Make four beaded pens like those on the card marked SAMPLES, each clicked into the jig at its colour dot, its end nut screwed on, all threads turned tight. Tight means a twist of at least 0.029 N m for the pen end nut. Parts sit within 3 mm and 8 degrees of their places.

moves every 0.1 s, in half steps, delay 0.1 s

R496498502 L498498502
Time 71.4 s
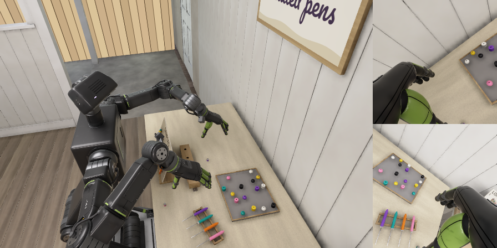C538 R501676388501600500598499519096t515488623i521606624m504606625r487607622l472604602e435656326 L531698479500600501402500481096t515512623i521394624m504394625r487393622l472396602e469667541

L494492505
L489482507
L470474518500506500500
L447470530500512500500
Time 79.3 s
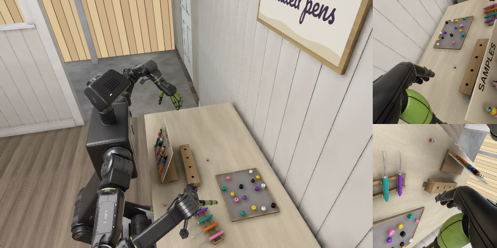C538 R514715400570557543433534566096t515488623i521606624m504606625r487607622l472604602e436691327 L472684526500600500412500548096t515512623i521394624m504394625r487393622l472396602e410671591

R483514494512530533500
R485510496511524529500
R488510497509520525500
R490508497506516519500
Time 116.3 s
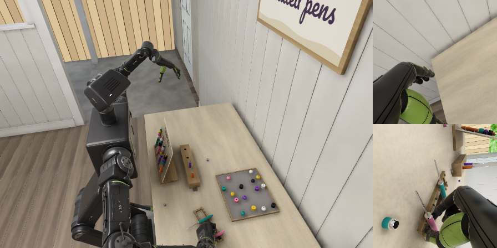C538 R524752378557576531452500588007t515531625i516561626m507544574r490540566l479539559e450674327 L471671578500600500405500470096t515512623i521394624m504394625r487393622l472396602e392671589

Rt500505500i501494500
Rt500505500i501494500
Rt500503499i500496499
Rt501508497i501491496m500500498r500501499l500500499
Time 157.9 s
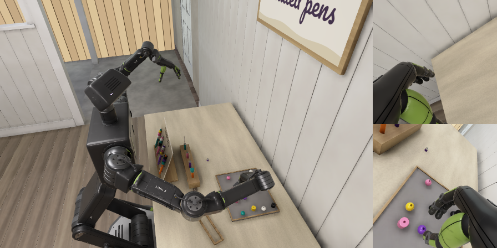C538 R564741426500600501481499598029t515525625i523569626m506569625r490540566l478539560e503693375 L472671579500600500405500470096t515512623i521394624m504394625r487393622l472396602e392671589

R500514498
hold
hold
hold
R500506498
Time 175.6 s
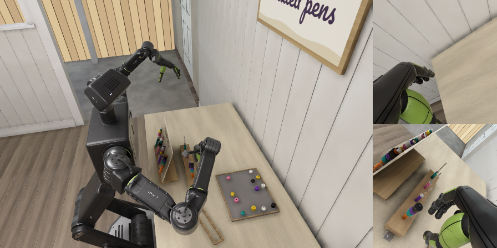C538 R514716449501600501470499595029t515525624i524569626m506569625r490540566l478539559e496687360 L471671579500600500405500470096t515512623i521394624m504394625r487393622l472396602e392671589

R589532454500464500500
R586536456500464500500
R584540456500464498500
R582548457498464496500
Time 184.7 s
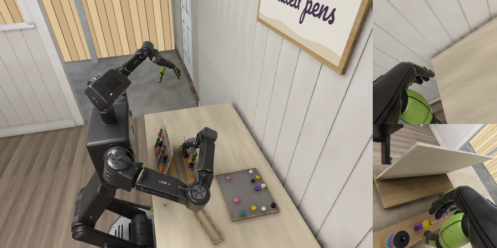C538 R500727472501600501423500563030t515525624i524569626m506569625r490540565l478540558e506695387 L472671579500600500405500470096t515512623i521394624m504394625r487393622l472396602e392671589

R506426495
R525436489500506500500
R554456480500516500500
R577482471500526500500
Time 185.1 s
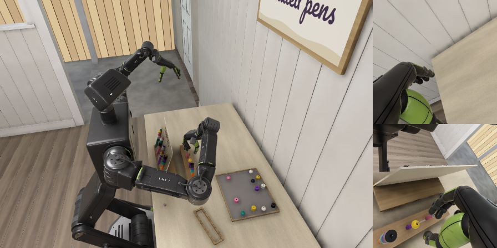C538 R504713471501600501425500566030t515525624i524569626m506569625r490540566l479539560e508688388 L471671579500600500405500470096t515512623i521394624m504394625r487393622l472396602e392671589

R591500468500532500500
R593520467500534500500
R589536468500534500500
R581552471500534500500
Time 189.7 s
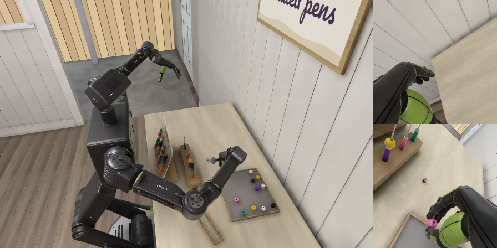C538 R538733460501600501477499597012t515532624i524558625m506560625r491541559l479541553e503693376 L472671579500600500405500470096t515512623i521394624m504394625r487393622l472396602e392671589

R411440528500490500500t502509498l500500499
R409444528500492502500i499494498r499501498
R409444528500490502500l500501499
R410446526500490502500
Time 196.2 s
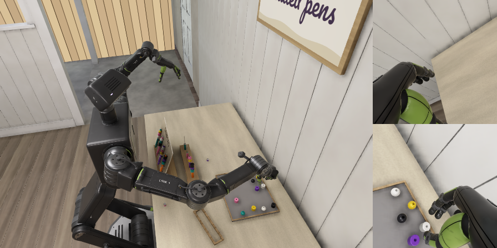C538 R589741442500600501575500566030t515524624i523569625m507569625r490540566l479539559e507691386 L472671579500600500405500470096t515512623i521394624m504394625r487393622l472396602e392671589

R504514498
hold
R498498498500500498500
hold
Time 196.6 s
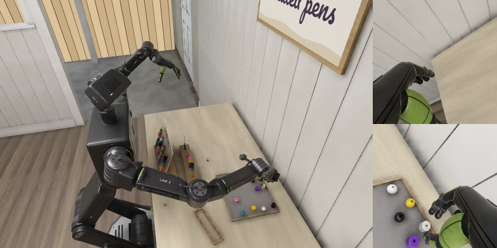C538 R591744442500600501575499566030t515524624i523569625m507569625r490540566l479539559e507693389 L472671579500600500405500470096t515512623i521394624m504394625r487393622l472396602e392671589

hold
R498504498
R498510498
R498520498
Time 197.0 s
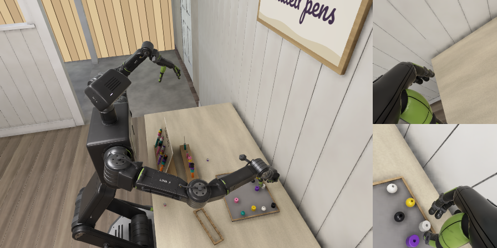C538 R591744442501600501575499566030t515524624i523569625m507569625r490540566l479539559e507693388 L472671579500600500405500470096t515512623i521394624m504394625r487393622l472396602e392671589

R498524496500500498500
R498522496
R498516496
R498508498
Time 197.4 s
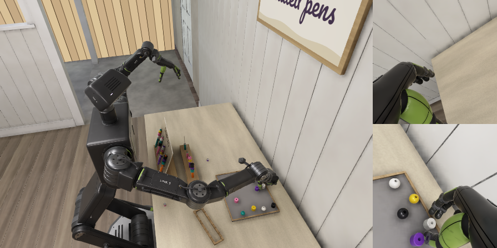C538 R591750442502600500575499566030t515524624i523569625m507569625r490540566l479539559e507696389 L472671579500600500405500470096t515512623i521394624m504394625r487393622l472396602e392671589

hold
hold
Rt500505500i500496500m500495500
hold
Rt500505500m500495500
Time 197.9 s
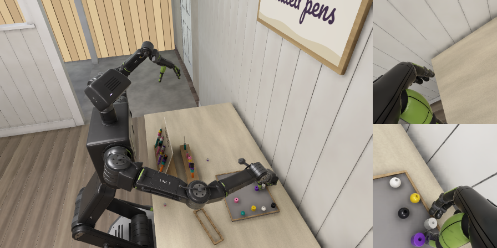C538 R591750442502600501575498566028t515525624i523568625m507568625r490540566l479539559e507696389 L472671579500600500405500470096t515512623i521394624m504394625r487393622l472396602e392671589

Rt500505500i500495500m500495500
Rt500504500m500495500
Rt500505500i500495500m500495500
R498502496t500500499i500495500m500499500
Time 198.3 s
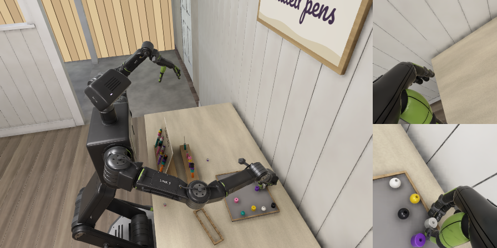C538 R591750442502600501575498566016t515531625i523563626m507561626r490540566l479539559e507696389 L472671579500600500405500470096t515512623i521394624m504394625r487393622l472396602e392671589

Ri500495500
Ri500495500
Rt500504499i500499499m500498499
Rt501509499i500499499m499496499r500500498l500500499
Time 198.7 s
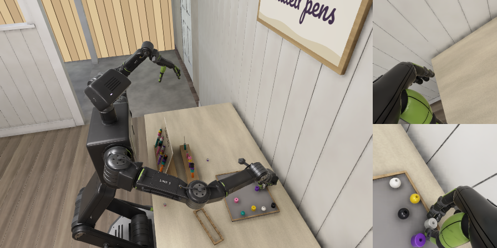C538 R591750442502600501575498566015t515530624i524559626m507561625r490540566l479539559e507696389 L472671579500600500405500470096t515512623i521394624m504394625r487393622l472396602e392671589

Rt501511498i499499499m499495499r500500497l500500497
R498496496t501509498i499497499l501500497
R498486496i499496499r500500497
R496472498m500495498r500500497l501501498
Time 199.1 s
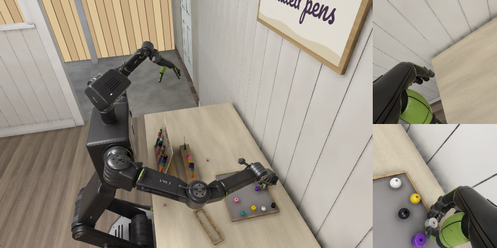C538 R591750442502600500575498566012t515533624i523560625m506561626r490540563l479539557e507696389 L472671579500600500405500470096t515512623i521394624m504394625r487393622l472396602e392671589

R492456501l500500498
R477452507500496500500r500500497l500500498
R455454513500488500500r500501497l500500498
R436458519500482502500e486506461
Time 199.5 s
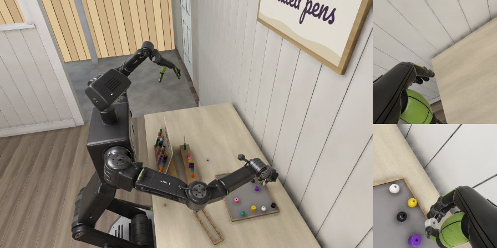C538 R589742443502600500575498566012t515533624i523559625m506560626r490540560l479539555e507693385 L472671579500600500405500470096t515512623i521394624m504394625r487393622l472396602e392671589

R420458525500474502500t500508498r500501498l500501498e484510462
R411460528500468502500
R407460529500466502500
R405462529500466502500r500501498l500501499
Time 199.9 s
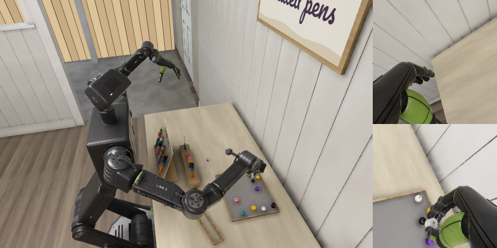C538 R572734448502600500561499579012t515533624i523559625m506560626r490541558l478540552e503693376 L472671579500600500405500470096t515512623i521394624m504394625r487393622l472396602e392671589

R403464531502464502500
R403466531502464502500
R403468531500464502500r500502499l500501499
R403468531500464502500
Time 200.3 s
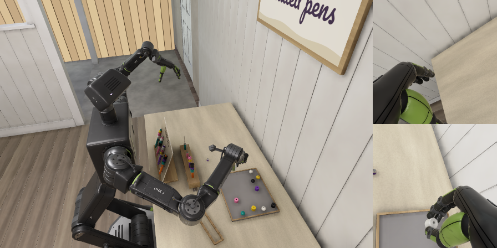C538 R552726455502600501540499592012t515533624i523559625m506560626r490542556l478541551e501692370 L472671579500600500405500470096t515512623i521394624m504394625r487393622l472396602e392671589

R403466533500464502500
R405466533500464502500
R405468531500464502500
R403470531500464502500
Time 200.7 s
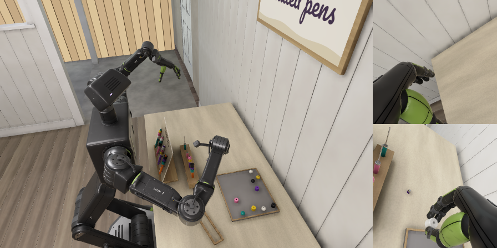C538 R531720461501600500514500599012t515533624i523559625m506560626r490543555l478542551e501691370 L472671579500600500405500470096t515512623i521394624m504394625r487393622l472396602e392671589

R401470531500464502500
R405472531500468502500
R418476525500476500500
R432482520500484500500
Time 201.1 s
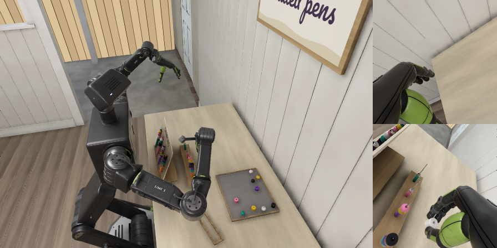C538 R508714469501600500486500599012t515533624i523559625m506560626r490543555l478542551e504690376 L472671579500600500405500470096t515512623i521394624m504394625r487393622l472396602e392671589

R453492513502492502500
R471498507
hold
R496498498
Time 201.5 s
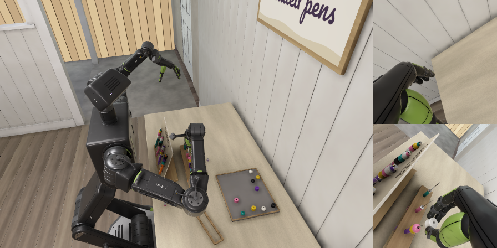C538 R500712472501600501481500598012t515533624i523559625m506560626r490543555l478542551e505690377 L472671579500600500405500470096t515512623i521394624m504394625r487393622l472396602e392671589

hold
hold
R500508496
R498516496
R498518496
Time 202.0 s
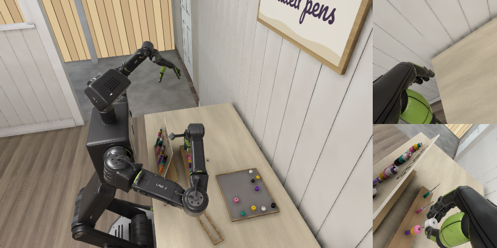C538 R499713472500600501481499598012t515533624i523559625m506560626r490543555l478542551e505690377 L472671579500600500405500470096t515512623i521394624m504394625r487393622l472396602e392671589

R498516496e498502496
R498514496t499508498
R500512498
hold
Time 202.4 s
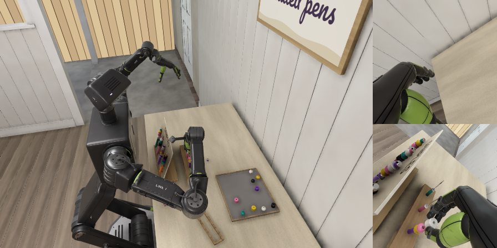C538 R499717472500600501481499598012t515533624i523559625m506560626r490543555l478542551e504691376 L472671579500600500405500470096t515512623i521394624m504394625r487393622l472396602e392671589

hold
R498498498
hold
R498500498
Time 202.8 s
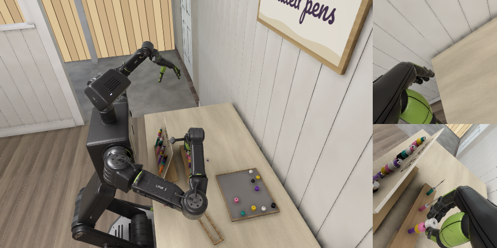C538 R499718472500600501481499598012t514533624i523559625m506560626r490543555l478542551e504692376 L472671579500600500405500470096t515512623i521394624m504394625r487393622l472396602e392671589

R496516496500500498500
R496528496
R496522496
R498506496
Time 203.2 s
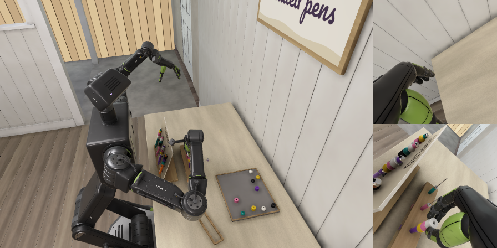C538 R499721472501600500481500598012t514533624i523559625m506560626r490543555l478542551e503694376 L472671579500600500405500470096t515512623i521394624m504394625r487393622l472396602e392671589

hold
hold
Rt502508498m500494497
hold
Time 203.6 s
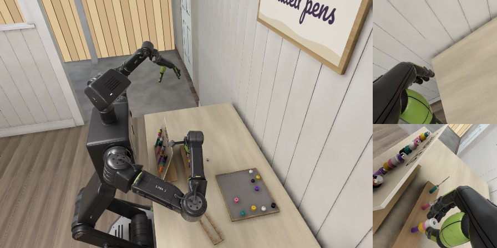C538 R499722471501600500481500598012t514533624i523559625m506561626r490543555l478542551e503694375 L472671579500600500405500470096t515512623i521394624m504394625r487393622l472396602e392671589

hold
R500498496
hold
hold
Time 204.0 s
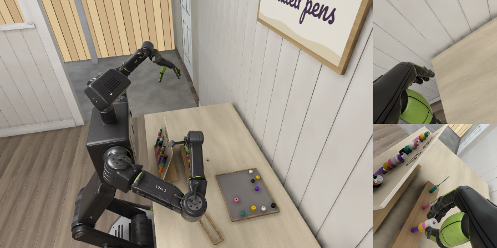C538 R499722471501600500481500598012t515533624i523559625m506560625r490543555l478542551e503694375 L472671579500600500405500470096t515512623i521394624m504394625r487393622l472396602e392671589

hold
Rt500504499i500499499m500498499
Rt499500500i500499500m500499500
R498496498t500498500i500502500m500502500
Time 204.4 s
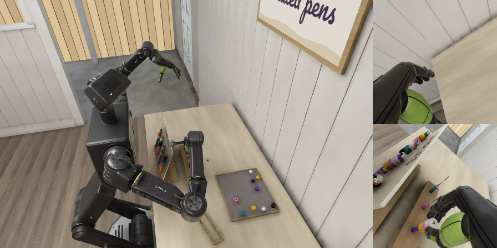C538 R499722471501600500481500598013t515532624i523559625m506560625r490543555l478542551e503694375 L472671579500600500405500470096t515512623i521394624m504394625r487393622l472396602e392671589

Rt500496500i500504500m500504500
Rt500492500i500510500m500508500r500499502l500499501
Rr500496504l501497503
Rt500496500i500506500r500499505l500499504
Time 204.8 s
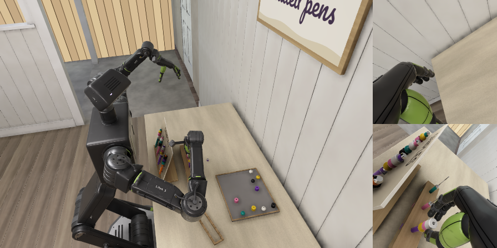C538 R499722471501600500481500598024t515527625i524565625m506566625r490543556l478542551e503694375 L472671579500600500405500470096t515512623i521394624m504394625r487393622l472396602e392671589

R498488496r500499503l501498504
R500476496r500500506l501499506
R507466493
R517464488r500499505
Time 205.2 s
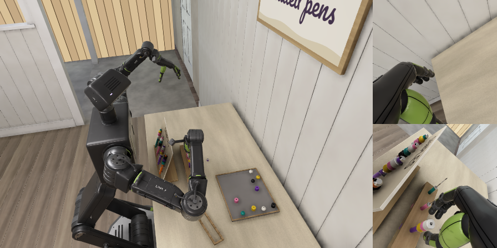C538 R499719471501600500481500598030t515524625i524569625m506569625r490541563l479539557e503693375 L472671579500600500405500470096t515512623i521394624m504394625r487393622l472396602e392671589

R541474473500506500500
R565488456500516500500
R582500446500526500500
R590504441500532500500
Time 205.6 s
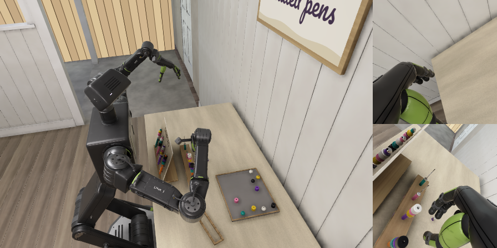C538 R510715465501600500489500599030t515524625i524569625m506569625r490540566l479539559e502690372 L472672579500600500405500470096t515512623i521394624m504394625r487393622l472396602e392671589

R592508441500536500500
R594512441500536500500
R592514441500536498500
R590514441500536498500
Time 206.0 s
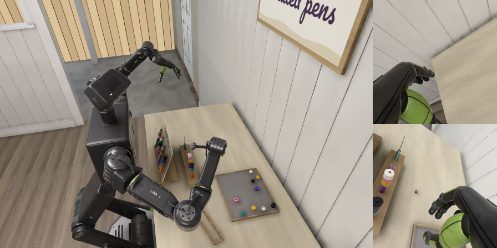C538 R533717451501600500518499598030t515524625i524569625m506569625r490540566l479539559e497690363 L472671579500600500405500470096t515512623i521394624m504394625r487393622l472396602e392671589

R592514441500538498500
R592514441500538500500
R592516441500536500500
R592518441500536498500
